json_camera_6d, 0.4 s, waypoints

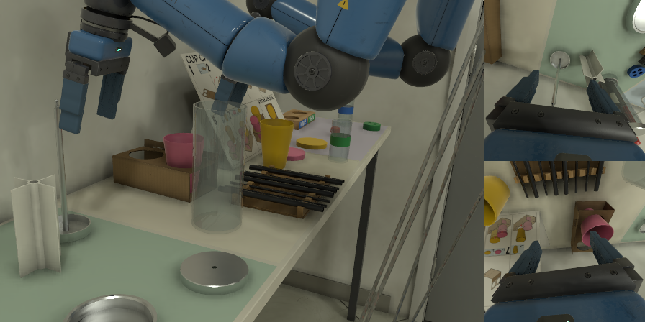R -31 -121 1005, -34 86 37, -31 27 -91, 94. L -226 -67 699, -27 90 33, -22 28 -94, 94. Base. Camera 362, 4 -95 -30
{"right": {"position": [-0.031, -0.121, 1.005], "rotation": [0.887, 0.427, -0.175, -0.309, 0.270, -0.912], "gripper": 0.094}, "left": {"position": [-0.226, -0.067, 0.699], "rotation": [0.939, 0.322, -0.122, -0.217, 0.279, -0.935], "gripper": 0.094}, "base": [0.000, 0.000, 0.000]}

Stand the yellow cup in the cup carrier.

{"right": {"position": [0.089, -0.143, 1.110], "rotation": [0.740, 0.512, -0.436, -0.603, 0.218, -0.767], "gripper": 0.094}, "left": {"position": [-0.226, -0.067, 0.699], "rotation": [0.939, 0.322, -0.122, -0.217, 0.279, -0.936], "gripper": 0.094}, "base": [0.000, 0.000, 0.000]}
